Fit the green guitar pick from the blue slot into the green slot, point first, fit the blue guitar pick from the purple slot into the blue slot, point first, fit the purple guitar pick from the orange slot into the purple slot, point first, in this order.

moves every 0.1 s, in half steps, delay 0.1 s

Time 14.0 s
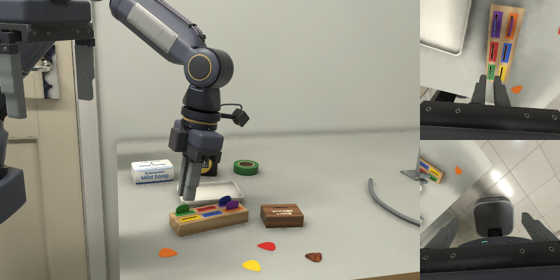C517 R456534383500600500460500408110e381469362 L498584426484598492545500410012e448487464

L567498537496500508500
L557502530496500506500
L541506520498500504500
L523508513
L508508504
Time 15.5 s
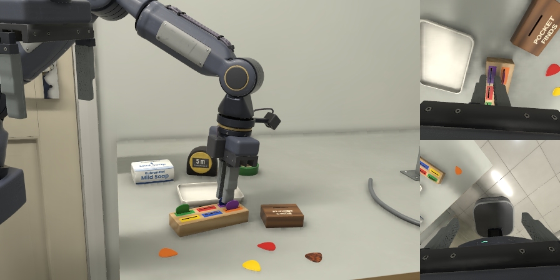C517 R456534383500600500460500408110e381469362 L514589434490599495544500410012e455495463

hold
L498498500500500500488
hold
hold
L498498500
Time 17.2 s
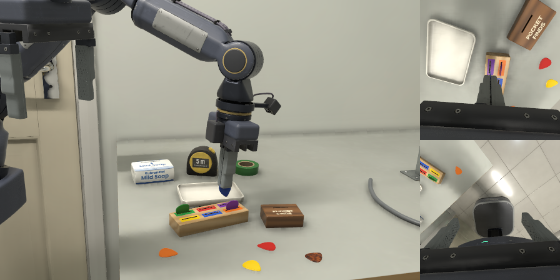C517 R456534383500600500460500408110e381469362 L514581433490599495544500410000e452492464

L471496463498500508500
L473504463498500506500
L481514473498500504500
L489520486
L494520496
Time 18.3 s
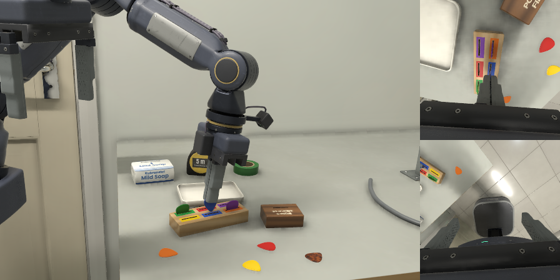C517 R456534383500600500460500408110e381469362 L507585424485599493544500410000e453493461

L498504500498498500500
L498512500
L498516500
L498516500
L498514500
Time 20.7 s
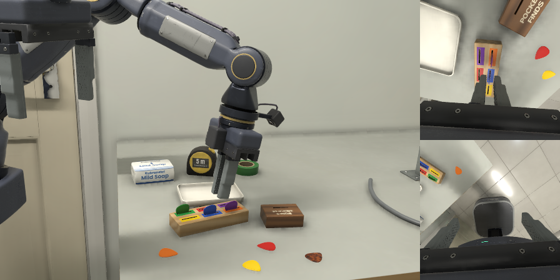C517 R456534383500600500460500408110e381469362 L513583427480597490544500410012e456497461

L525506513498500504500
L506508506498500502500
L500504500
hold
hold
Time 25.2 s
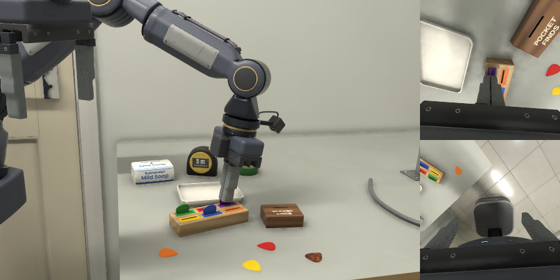C517 R456534383500600500460500408110e381469362 L515589434485599492544500410000e457498464

L498500500500500500512
hold
hold
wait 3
L498492498
L498486498
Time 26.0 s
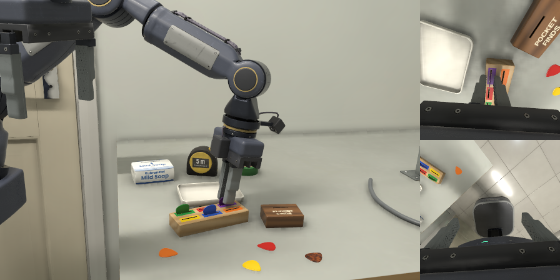C517 R456534383500600500460500408110e381469362 L515590434484598492544500410012e457498464

L498478498
L496470500
L496464502502504498538
L496462504502514494500
L493458514502522492540
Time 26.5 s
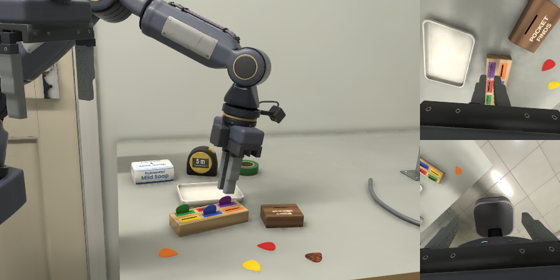C517 R456534383500600500460500408110e381469362 L514583434485599493543500410012e455496464

L485454527502526490540
L481456539502528490540
L478462549504530490540
L474470553504530490540
L472478551504528490540
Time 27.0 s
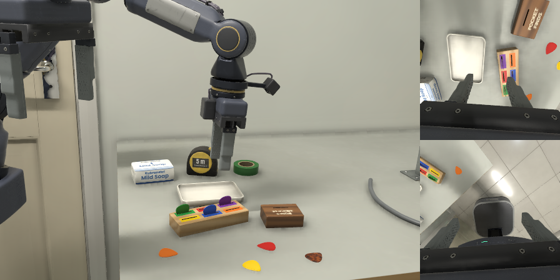C517 R456534383500600500460500408110e381469362 L511572443493600497519499402065e446486470

L476484547504526492530
L483490535502522494500
L491494518502514494500
L494496506
L496498500500502500500
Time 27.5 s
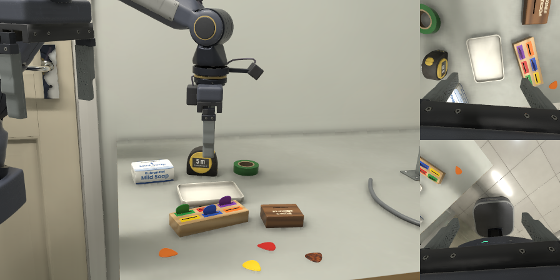C517 R456534383500600500460500408110e381469362 L506569453501600500498500400110e438479477

hold
hold
hold
hold
hold
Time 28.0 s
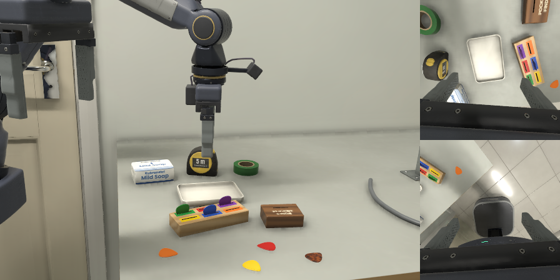C517 R456534383500600500460500408110e381469362 L506569453500600500497500400110e438479478

hold
hold
hold
hold
hold
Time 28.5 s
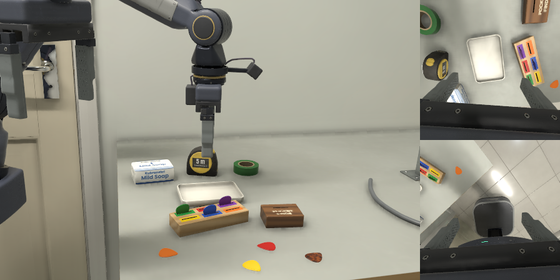C517 R456534383500600500460500408110e381469362 L506569453500600500497500400110e438479478

done
